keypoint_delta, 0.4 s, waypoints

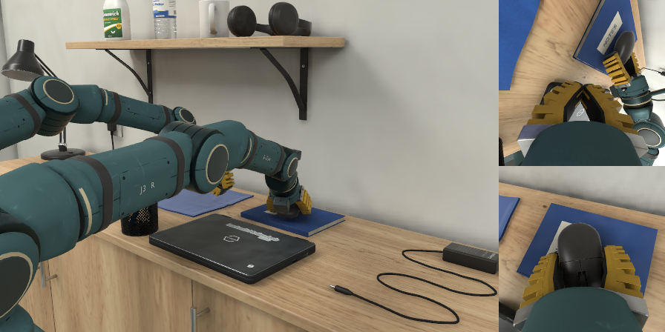R 96 371 1159, 19 72 67, 96 0 -28, 55. L -64 329 1180, 58 77 -27, 73 -64 -22, 0. Camera 410, 0 23 97, 100 0 0

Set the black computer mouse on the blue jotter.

R500509500474500507528500492 L500500500
